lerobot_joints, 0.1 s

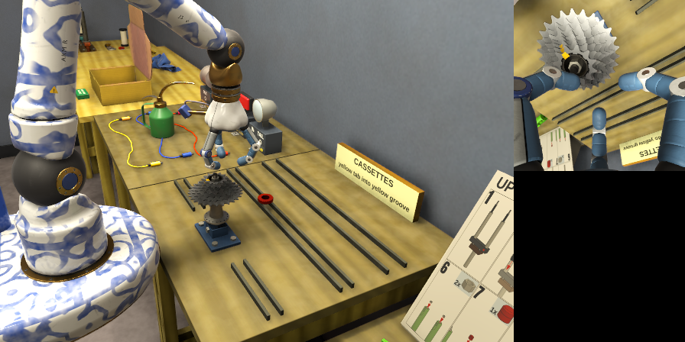R joints -30 8 -20 120 3 54 -18, 411 69 178, -1 0 -100, 90 43 -1, 48, tips 0 -32 134, 28 16 134, -28 16 134. Torso joints 580. Base. Camera 75 -716 603, 41 78 -46, 89 -46 2
{"j1.pos": -29.8, "j2.pos": 7.7, "j3.pos": -20.2, "j4.pos": 119.7, "j5.pos": 3.5, "j6.pos": 53.7, "j7.pos": -17.6, "grip.pos": 34, "thumb_x.pos": 0.0, "thumb_y.pos": -32.3, "thumb_z.pos": 134.2, "index_x.pos": 27.8, "index_y.pos": 16.0, "index_z.pos": 133.9, "middle_x.pos": -27.8, "middle_y.pos": 15.9, "middle_z.pos": 133.8, "t1.pos": 579.9, "forward.pos": 0.0, "left.pos": 0.0, "turn_left.pos": 0.0}

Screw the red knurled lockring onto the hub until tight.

{"j1.pos": -28.5, "j2.pos": 11.1, "j3.pos": -18.8, "j4.pos": 115.9, "j5.pos": 4.5, "j6.pos": 54.2, "j7.pos": -27.0, "grip.pos": 36, "thumb_x.pos": 0.0, "thumb_y.pos": -33.1, "thumb_z.pos": 134.3, "index_x.pos": 29.1, "index_y.pos": 16.9, "index_z.pos": 133.9, "middle_x.pos": -29.1, "middle_y.pos": 16.7, "middle_z.pos": 133.8, "t1.pos": 579.9, "forward.pos": -0.1, "left.pos": 0.1, "turn_left.pos": 0.0}
